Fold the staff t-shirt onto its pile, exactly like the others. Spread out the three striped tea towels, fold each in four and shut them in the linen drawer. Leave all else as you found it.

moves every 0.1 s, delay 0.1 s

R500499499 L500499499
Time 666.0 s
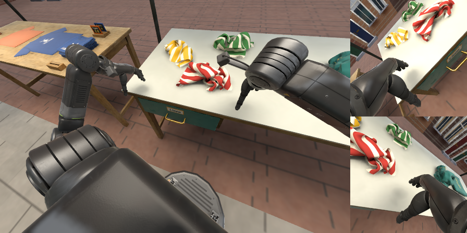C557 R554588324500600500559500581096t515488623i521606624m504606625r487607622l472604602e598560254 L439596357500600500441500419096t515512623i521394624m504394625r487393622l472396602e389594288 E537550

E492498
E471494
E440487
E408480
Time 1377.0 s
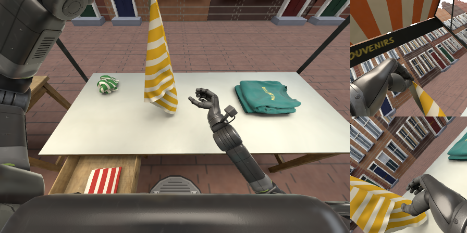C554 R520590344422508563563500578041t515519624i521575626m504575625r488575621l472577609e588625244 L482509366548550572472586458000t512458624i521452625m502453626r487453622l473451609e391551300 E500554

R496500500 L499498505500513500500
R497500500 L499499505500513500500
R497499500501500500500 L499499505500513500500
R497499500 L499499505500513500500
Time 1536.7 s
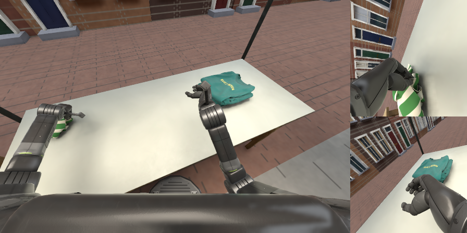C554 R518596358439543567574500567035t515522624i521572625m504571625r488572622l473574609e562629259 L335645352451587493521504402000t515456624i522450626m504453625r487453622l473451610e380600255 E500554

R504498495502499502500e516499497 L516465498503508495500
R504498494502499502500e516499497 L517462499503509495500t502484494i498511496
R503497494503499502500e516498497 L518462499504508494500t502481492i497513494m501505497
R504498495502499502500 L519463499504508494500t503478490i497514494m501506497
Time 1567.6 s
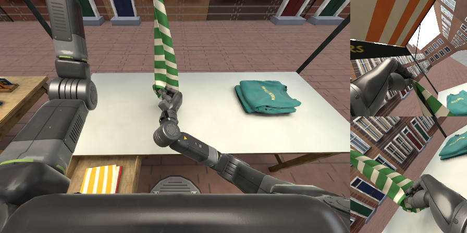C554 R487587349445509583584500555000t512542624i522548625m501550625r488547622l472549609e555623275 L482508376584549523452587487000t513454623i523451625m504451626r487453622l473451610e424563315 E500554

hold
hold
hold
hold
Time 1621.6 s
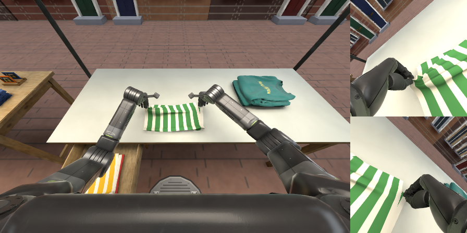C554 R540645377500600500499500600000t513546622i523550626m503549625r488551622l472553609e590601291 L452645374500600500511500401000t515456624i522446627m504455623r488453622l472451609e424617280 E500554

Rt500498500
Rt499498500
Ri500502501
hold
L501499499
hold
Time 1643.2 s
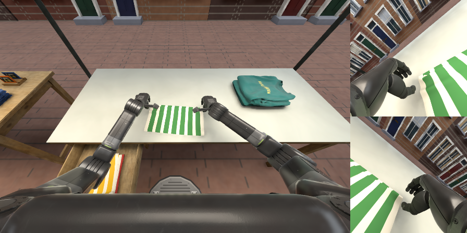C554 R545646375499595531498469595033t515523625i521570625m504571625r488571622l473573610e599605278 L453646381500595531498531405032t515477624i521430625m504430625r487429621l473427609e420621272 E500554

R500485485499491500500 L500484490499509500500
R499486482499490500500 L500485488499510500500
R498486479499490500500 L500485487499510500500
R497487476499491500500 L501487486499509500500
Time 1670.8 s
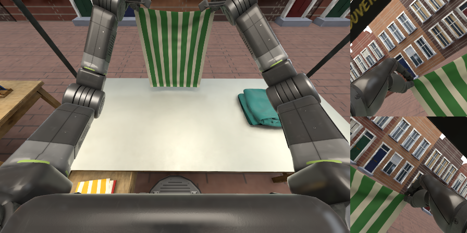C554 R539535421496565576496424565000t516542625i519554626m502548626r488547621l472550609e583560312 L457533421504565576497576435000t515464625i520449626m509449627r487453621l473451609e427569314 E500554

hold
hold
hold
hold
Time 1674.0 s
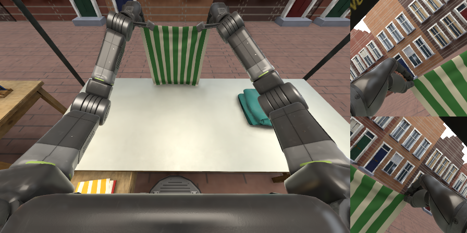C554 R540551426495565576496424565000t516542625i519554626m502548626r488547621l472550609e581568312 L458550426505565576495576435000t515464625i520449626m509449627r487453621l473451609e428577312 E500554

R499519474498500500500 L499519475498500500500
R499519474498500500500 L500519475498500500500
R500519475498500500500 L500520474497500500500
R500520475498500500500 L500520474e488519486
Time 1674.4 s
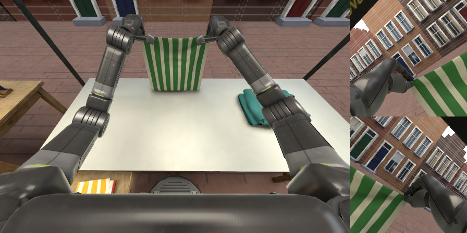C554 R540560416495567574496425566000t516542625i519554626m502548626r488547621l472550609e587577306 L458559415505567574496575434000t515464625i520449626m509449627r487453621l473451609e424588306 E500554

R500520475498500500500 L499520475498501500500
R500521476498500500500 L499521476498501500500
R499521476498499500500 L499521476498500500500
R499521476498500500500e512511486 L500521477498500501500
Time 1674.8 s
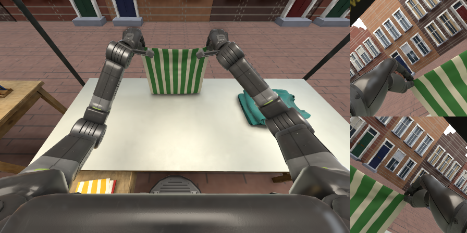C554 R540570405495569572496427569000t516542625i519554626m502548626r488547621l472550609e593586299 L458569404506569572495573431000t515464625i520449626m509449627r487453621l473451609e419599298 E500554

R500522476498500500500e511510486 L500522477498500501500
R500522477498500499500 L500522477498500500500
R500523477498500499500 L500523477498500500500
R499523478498500500500 L500523478498500500500
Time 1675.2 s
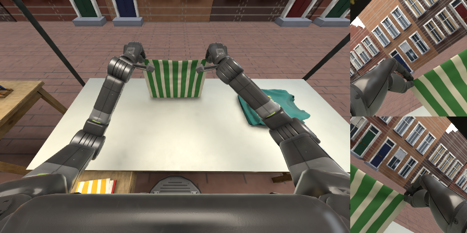C554 R540580395496571571495429571000t516542625i519554626m502548626r488547621l472550609e598591293 L458579395505571570495571429000t515464625i520449626m509449627r487453621l473451609e416606290 E500554

R499522478498500500500 L499523478498500500500
R500522478498500500500 L499523478498500500500
R500523478498500500500 L500522478498500500500
R499524478498500500500 L500523478498500500500
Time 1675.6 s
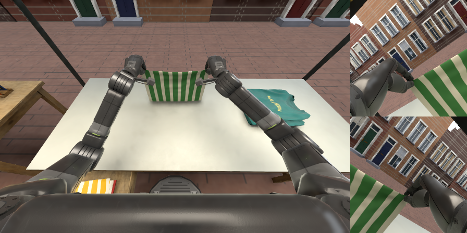C554 R540589387496572569495431572000t515542625i519554626m502548626r488547621l472550609e600595288 L458588387505572569495569428000t515464625i520449626m509449627r487453621l473451609e415612283 E500554

R499523478498500500500 L500523478498500500500
R500523478498500500500e508508484 L499524478498500500500
R500523479498500500500 L499523479498500500500
R499525479498500499500 L500524479498500501500
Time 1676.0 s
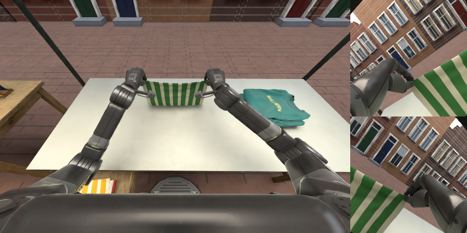C554 R540600378496574567496433574000t515542625i519554626m502548626r488547621l472550609e603601279 L458600377505575566495567426000t515464625i520449626m509449627r487453621l473451609e413618271 E500554

R499524479498500499500 L500523479498500501500
R500524479498500500500 L500524479498500500500
R500524479498500500500 L499524479498500500500e495507475
R499525479498500500500 L499525479498500500500e495506475
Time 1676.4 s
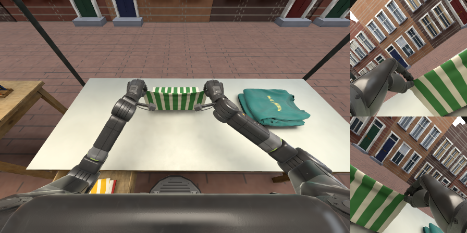C554 R540610370496576565495435576000t515542625i519554626m502548626r488547621l472550609e604604274 L458609370505576565495565424000t515464625i520449626m509449627r487453621l473451609e412622264 E500554

R499524480498500500500 L500524480498500500500
R499525480498499500500 L500525480498500500500
R500525480498500500500 L500525481498500500500
R500525480498500500500e503505484 L500526481498500500500
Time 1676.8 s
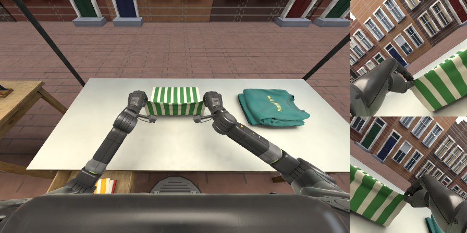C554 R540622361496578562495437578000t515542625i519554626m502548626r488547621l472550609e606609264 L458621360505578562494562422000t515464625i520449626m509449627r487453621l473451609e411625250 E500554

R499525481498500500500 L500525481498500500500
R500525482498500499500 L500525481498500500500
R500526482498500499500 L499526482498500500500
R499525483498500500500 L499526483498500500500
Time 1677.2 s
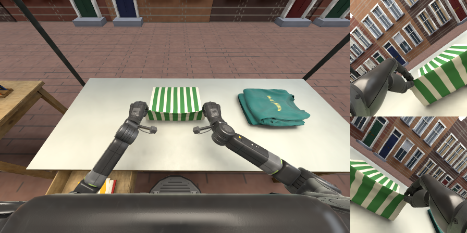C554 R540633353496580560495440580000t515542625i519554626m502548626r488547621l472550609e607611257 L457631353505580560494560420000t515464625i520449626m509449627r487453621l473451609e412627240 E500554

R499521486 L500521486
R500515490499500500500 L500515490499500501500
R500508495 L500508495
hold
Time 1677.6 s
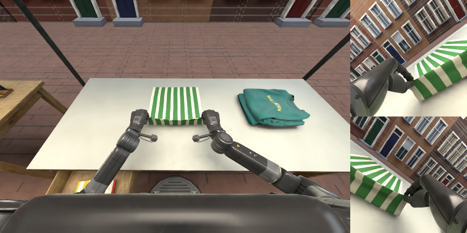C554 R540639349496581559495441580000t515542625i519554626m502548626r488547621l472550609e606612253 L457638348504581559494559420000t515464625i520449626m509449627r487453621l473451609e413627234 E500554

hold
hold
hold
hold
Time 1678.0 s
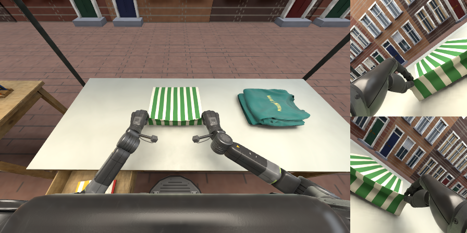C554 R540640348496581559495441580000t515542625i519554626m502548626r488547621l472550609e606612252 L458639348504581559494559419000t515464625i520449626m509449627r487453621l473451609e414627234 E500554

R500500502 L499500502
hold
R500500502 L500500502
hold
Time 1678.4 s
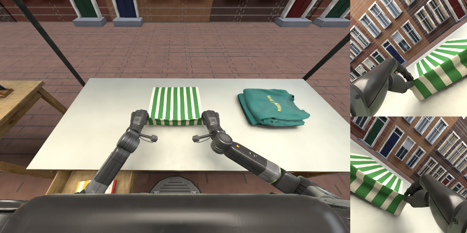C554 R540640349496581559495441580000t515542625i519554626m502548626r488547621l472550609e606613253 L457639348504581559494559419000t515464625i520449626m509449627r487453621l473451609e414627234 E500554

hold
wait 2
B493500500
B479499499
B465498498
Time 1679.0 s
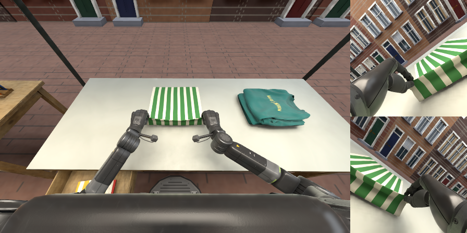C554 R540640348496581559495441581000t515542625i519554626m502548626r488547621l472550609e606612249 L458639348504581558494558419000t515464625i520449626m509449627r487453621l473451609e414627231 E500554

B457498498
B456498498
B462498498
B475499498
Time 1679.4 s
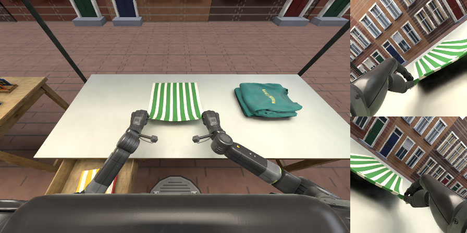C554 R540639350496580559495440580000t515542625i519554626m502548626r488547621l472550609e606613252 L458638349504580559494559420000t515464625i520449626m509449627r487453621l473451609e414627234 E500554

hold
hold
hold
hold
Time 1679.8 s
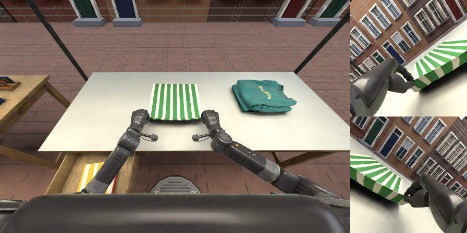C554 R540640350496581559495441581000t515542625i519554626m502548626r488547621l472550609e606613253 L458639349504581559494559419000t515464625i520449626m509449627r487453621l473451609e414627235 E500554

hold
hold
hold
hold
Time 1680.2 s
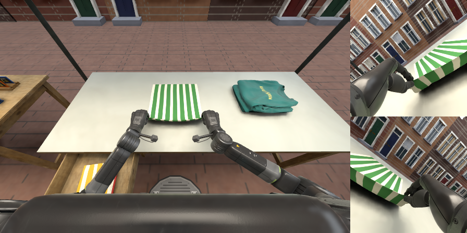C554 R540640349496581559495441580000t515542625i519554626m502548626r488547621l472550609e606613253 L458638349504581559494559420000t515464625i520449626m509449627r487453621l473451609e414627234 E500554

hold
hold
L500500500
R500501497 L500501497
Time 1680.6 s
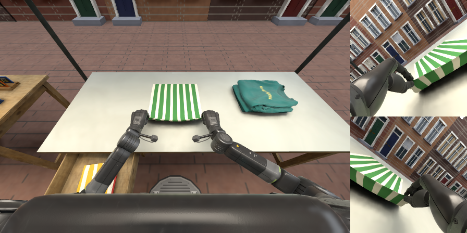C554 R540640349496581559495441580000t515542625i519554626m502548626r488547621l472550609e606613252 L458639349504581559494559419000t515464625i520449626m509449627r487453621l473451609e414627234 E500554

R500503493499500500500 L499504493499500500500
R500505490 L499506490
R500506488498500500500 L499508488498500500500
R500508488498499500500 L499509488
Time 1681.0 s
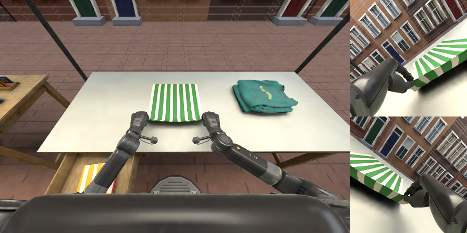C554 R540641346496581558495442581000t515542625i519554626m502548626r488547621l472550609e607613250 L458641345504581558494558419000t515464625i520449626m509449627r487453621l473451609e414627230 E500554

R500508488498499500500 L499509488498499500500
R499508489498500500500 L499510488
R499509489498500500500 L500510489498500500500
R499510489498500500500 L500510490498500500500
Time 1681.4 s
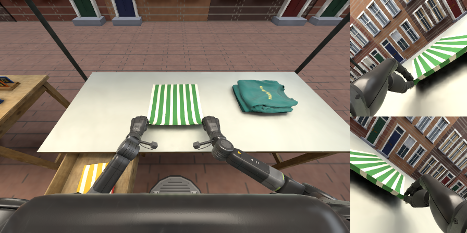C554 R540644341496583556494444583000t515542625i519554626m502548626r488547621l472550609e607613247 L457644341504583556494556418000t515464625i520449626m509449627r487453621l473451609e415627226 E500554

R500510489498499499500 L500510490498500500500
R500510490498500499500 L500511490498500500500
R500510491497500500500 L499512490497500500500
R500512491497500500500e502499497 L499512491497500500500
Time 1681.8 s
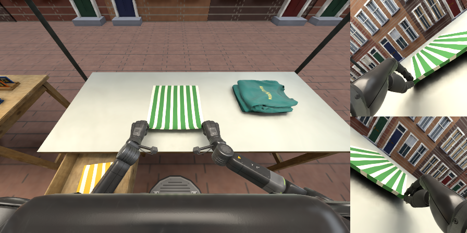C554 R540649337496584554493446584000t515542625i519554626m502548626r488547621l472550609e607613244 L457649336504584554494554416000t515464625i520449626m509449627r487453621l473451609e415626221 E500554

R500512492497500500500 L500511492497500500500
R500510494 L500510493
R499507495498500500500 L500507495498500500500
L499504498
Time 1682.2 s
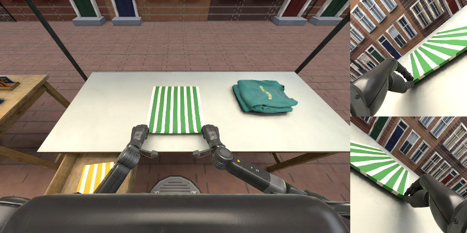C554 R540654333496586551494449586000t515542625i519554626m502548626r488547621l472550609e608613242 L457654332504586551494551414000t515464625i520449626m509449627r487453621l473451609e416626218 E500554

R500501500
hold
L500500501
hold
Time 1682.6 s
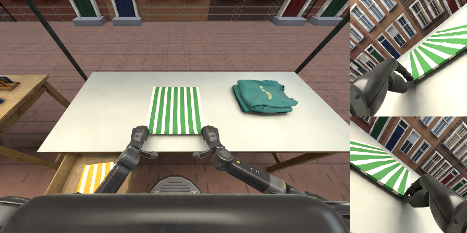C554 R540654332496587550494450586000t515542625i519554626m502548626r488547621l472550609e608613242 L457654331504587550494550414000t515464625i520449626m509449627r487453621l473451609e416626218 E500554

Lt504466484m496512494
Rt502522489i501487494m502497497r499504501l499504501 Lt503475489i500510496m496508495r500495501l498496501
Rt500501497i502505500m501510500r499513502l499514502 Lt501495497i501496500m497494498r499485501l498486501
Rt499484500i501508498m501520500r499519500l500520501 Lt501511500i500483500m500484499r500481501l499479500
Rt498480500i499515499m501517500r500521501 Lt501515500i499483500r500483500
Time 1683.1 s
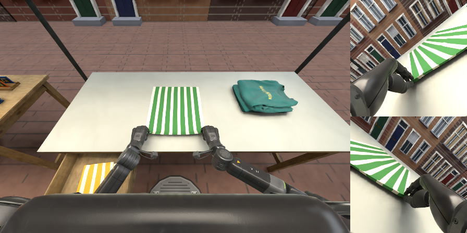C554 R540654332496587550494450586000t517542624i522556626m503550625r487551622l471555610e608613242 L457654332504587550494550414001t514463624i522447626m504447626r487448622l471446610e416626218 E500554

Rt499481501i499514499m501513499r501512499l501507499 Lt500516501i499484500m500487500r501490499
Rt500492500i500508500m501506500r501506499l501505499 Lt500507500i500493499r501494499l501496500
Rt500498500 Lt500501500i500498499
Ri500500501 Lr500499500l501498500
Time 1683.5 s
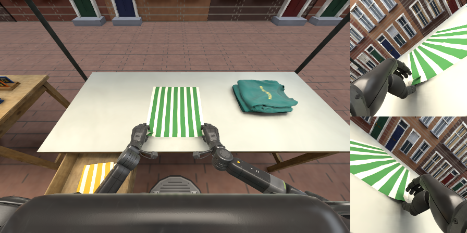C554 R540654332496587550494450586033t515522624i521571625m504570625r488571622l472571609e608613242 L457654332504587550494550414033t515478624i521429625m504430625r488430621l472428609e416626218 E500554

Rt500501500
hold
hold
R501500495 L498500495
R502499490 L497499490
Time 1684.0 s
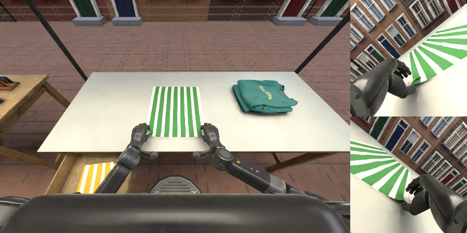C554 R540654331496587550494450586032t515523624i521571626m504570625r488571621l472573609e608612241 L457654331504587550494550414033t515477625i521429625m504429625r488429621l473427609e415625217 E500554

R502497488 L497497488
R502495489499500500500 L497495489
R502492493498500500500 L498492493498500501500
R501488497497500499500 L499489497497500501500e489497505
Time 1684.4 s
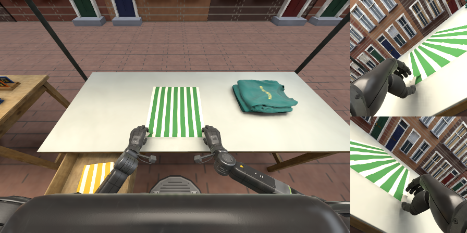C554 R541652327496587549494451587032t515523624i521571626m504570625r488571621l472573609e610611239 L456653326503587549494549413033t515477625i521429625m504429625r488429621l473427609e414624213 E500554

R500484500496500499500 L500484500496500500500e487497510
R499481500496500500500 L499481500496500500500e488498511
R499481501497500500500 L500481501497500500500e492499510
R500485500 L500486500498500500500e494500508
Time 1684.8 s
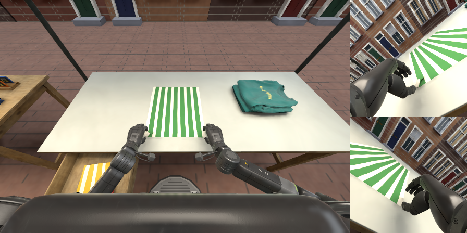C554 R541646326496589544493455589032t515523624i521571626m504570625r488571621l472573609e613608242 L456646325503589545494545411033t515477625i521429625m504429625r488429621l473427609e409623217 E500554

R500491501 L500491501e497500505
R500497501499500500500 L500497501499500500500e499500502
Le500499501
hold
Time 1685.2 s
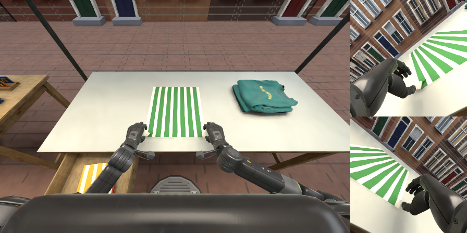C554 R541643326496590544493456590032t515523624i521571626m504570625r488571621l472573609e613608243 L456643325503590544494544410033t515477625i521429625m504429625r488429621l473427609e409623218 E500554

hold
hold
R499494510498500500500t500497500i500503500m500503500r500503500l500503500 L499494510498499500500t500503500i500498500m500497500r500497500l500497500
R500488520496501500500t500494500i500505500m500505500r500505500l500505500 L499487520496499500500t500505500i500495500m500495500r500494500l500495500
R500483531493502499500m500505500l500505500 L499483531493499500500t500505500r500495500
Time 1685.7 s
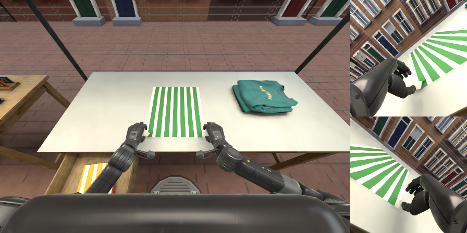C554 R541642329497591542493458590035t515522624i521572626m504572625r488573621l472575609e612608247 L456642328503591542495542410035t515478625i521428625m504428625r488428622l473425609e408624225 E500554

R500482536491502499500e493498539 L499483536491499501500
R499484538491501500500e492496540 L500485538491498501500
R500489538491501500500e489496538 L500488537491498500500
R500494537492502500500e486498535 L500493537492499500500
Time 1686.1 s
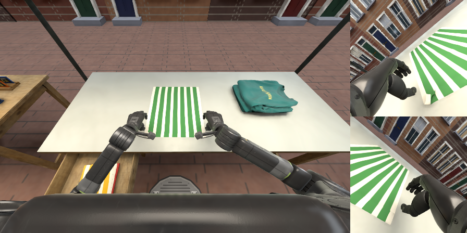C554 R541636340498595533495467594043t515518624i521575626m504576625r488576621l472578609e610607258 L456637339501594533496533406043t515482625i521424625m504424625r488424622l473422609e410626241 E500554

R500498536492502500500 L500498537492499500500
R499501537493502500500 L500502538492499500500
R499504537493502500500 L500504538493499500500
R499508536493501499500 L500507538493500500500
